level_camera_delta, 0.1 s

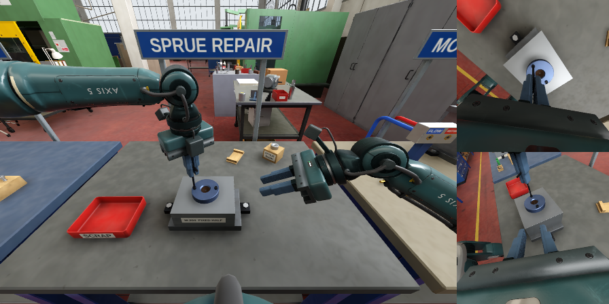R 90 272 256, -82 54 19, 23 1 97, 30. L -93 265 300, -2 100 3, 79 0 62, 4. Base. Head 0 34. Camera 442, 0 57 82, 100 0 0

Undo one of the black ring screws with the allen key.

R500500500 L503501502500446499496 B500500500 E501500
